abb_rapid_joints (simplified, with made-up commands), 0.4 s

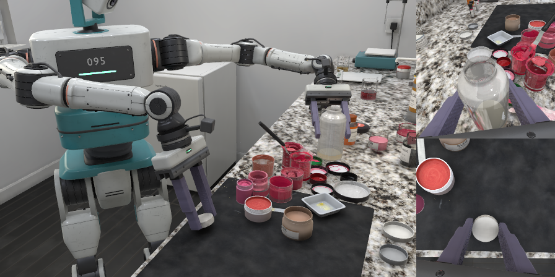R joints 92 -15 -98 44 -91 67 -157, 584 160 29, 27 20 -94, 62 -78 1, 47. L joints 109 114 -109 83 -46 58 -70, 396 611 83, 76 -33 -56, -40 -92 0, 71. Torso joints 371. Camera 1251 -31 508, -88 28 -39, 31 95 -3
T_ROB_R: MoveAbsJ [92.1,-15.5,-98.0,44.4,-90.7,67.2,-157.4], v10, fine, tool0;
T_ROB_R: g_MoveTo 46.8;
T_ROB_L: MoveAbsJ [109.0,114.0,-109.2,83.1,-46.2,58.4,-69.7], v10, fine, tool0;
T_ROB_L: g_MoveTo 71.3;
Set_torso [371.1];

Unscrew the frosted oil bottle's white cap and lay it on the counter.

T_ROB_R: MoveAbsJ [91.6,-15.3,-98.3,44.4,-91.0,66.8,-157.4], v20, fine, tool0;
T_ROB_R: g_MoveTo 38.4;
T_ROB_L: MoveAbsJ [109.0,114.0,-110.0,83.1,-45.8,57.8,-70.2], v20, fine, tool0;
T_ROB_L: g_MoveTo 63.7;
